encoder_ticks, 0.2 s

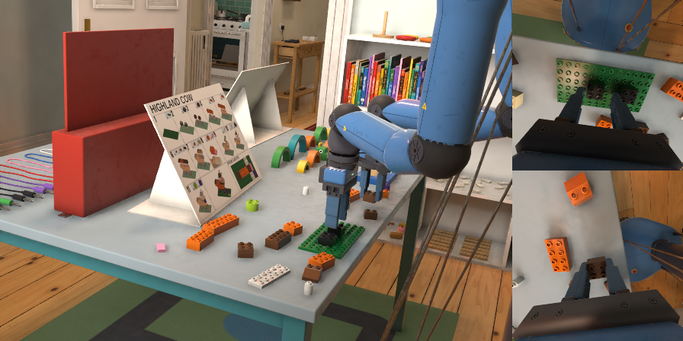R joints 10 -19 109 0 -89 -97, 311 -256 39, 0 0 -100, -100 6 0, 31. L joints -43 -4 97 0 -93 44, 320 -9 48, 0 0 -100, -1 100 0, 49. Torso joints 733. Base. Camera -66 1207 520, 42 -86 -29, -89 -46 7
2161,1830,3285,2050,1030,948,31,1556,1998,3155,2048,992,2545,49,733,0,0,2048

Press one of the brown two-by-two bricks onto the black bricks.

2076,1820,3357,2050,968,1024,0,1631,1972,3240,2048,933,2352,49,733,0,0,2048
